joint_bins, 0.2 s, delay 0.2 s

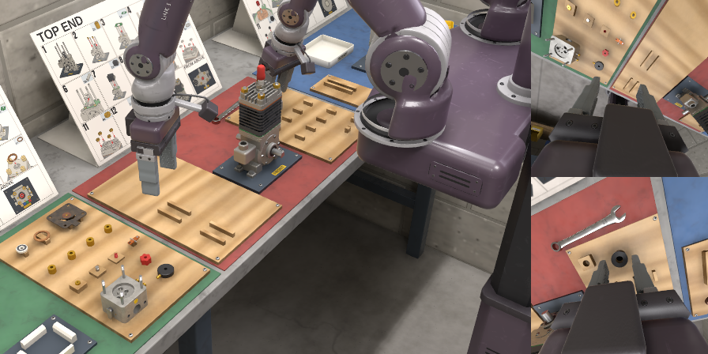R joints 0 55 36 66 -16 8 25, 546 -202 921, 26 -4 -97, -18 -98 0, 44. L joints 20 35 26 97 0 22 1, 422 317 1035, 0 0 -100, 34 -94 0, 68. Torso joints 897. Base. Camera -291 1036 1771, 46 -66 -59, -82 -58 2

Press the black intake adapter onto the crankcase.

128 132 128 124 126 127 130 119 128 128 128 128 128 128 128 184 128 128 128 128
